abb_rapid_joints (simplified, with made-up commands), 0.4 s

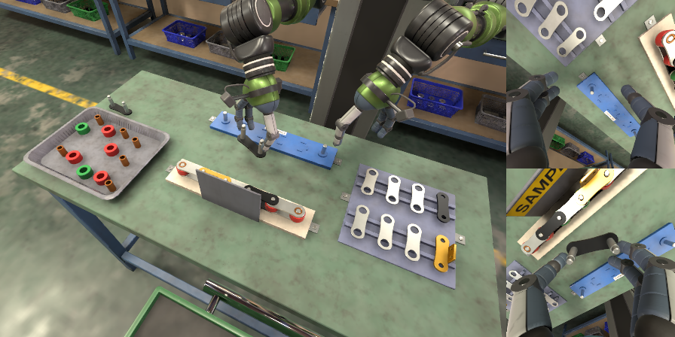R joints 13 -13 115 32 -78 117, 431 -251 994, 6 -6 -100, -67 -74 1, 63, tips 0 -41 145, 12 45 147, -12 33 146. L joints -36 -10 114 14 -66 159, 375 -19 1004, 0 0 -100, 57 -82 0, 92, tips 0 55 146, 12 -54 146, -12 -54 147. Torso joints 816. Base. Camera 874 -147 1439, -61 -15 -78, -26 97 2
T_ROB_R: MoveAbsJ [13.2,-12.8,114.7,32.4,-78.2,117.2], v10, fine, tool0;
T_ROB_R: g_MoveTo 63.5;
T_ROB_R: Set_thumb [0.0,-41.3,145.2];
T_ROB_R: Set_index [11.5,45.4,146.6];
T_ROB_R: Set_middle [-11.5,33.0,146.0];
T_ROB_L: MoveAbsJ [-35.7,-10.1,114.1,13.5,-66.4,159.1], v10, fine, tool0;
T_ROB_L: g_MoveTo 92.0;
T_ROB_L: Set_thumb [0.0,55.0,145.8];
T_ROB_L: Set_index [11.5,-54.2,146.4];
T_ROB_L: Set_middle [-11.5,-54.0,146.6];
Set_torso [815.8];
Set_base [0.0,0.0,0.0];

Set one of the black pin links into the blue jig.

T_ROB_R: MoveAbsJ [6.1,-27.2,119.7,35.7,-73.7,104.0], v300, fine, tool0;
T_ROB_R: g_MoveTo 48.6;
T_ROB_R: Set_thumb [0.0,-32.0,144.2];
T_ROB_R: Set_index [11.5,31.8,145.6];
T_ROB_R: Set_middle [-11.5,33.2,146.0];
T_ROB_L: MoveAbsJ [-35.6,-10.1,114.0,13.6,-66.3,159.1], v10, fine, tool0;
T_ROB_L: Set_thumb [0.0,55.3,145.7];
T_ROB_L: Set_index [11.5,-54.0,146.1];
T_ROB_L: Set_middle [-11.5,-54.0,146.1];
Set_base [-0.1,0.0,0.0];
